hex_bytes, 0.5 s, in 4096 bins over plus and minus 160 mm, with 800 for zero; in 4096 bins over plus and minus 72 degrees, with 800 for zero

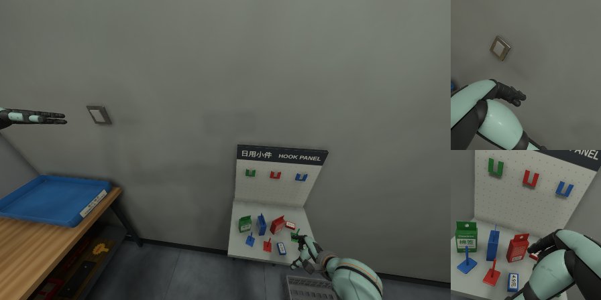R 230 570 227, -43 88 18, 38 0 93, 60, tips 13 -11 103, 13 87 104, 5 37 63. L -375 126 304, 85 26 47, 53 -30 -79, 81, tips 13 10 103, 18 -89 104, 3 -89 105. Base. Camera 750, 0 57 82, 100 0 0

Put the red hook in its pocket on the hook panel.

7FF80480180080080041A8008008008008008008008008007FE7FF8028008008000008008008008008008008008008008767E18CC
